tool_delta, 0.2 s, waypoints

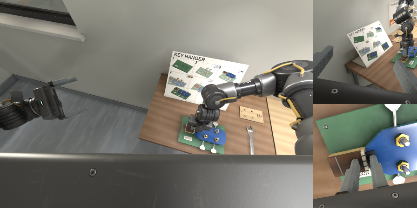R 218 684 230, 0 100 0, 96 0 -27, 20. L -292 388 266, 89 7 46, 40 39 -83, 110. Base. Camera 744, 0 87 50, 100 0 0

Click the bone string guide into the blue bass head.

R500501472500500500540 L500500500 B500500500
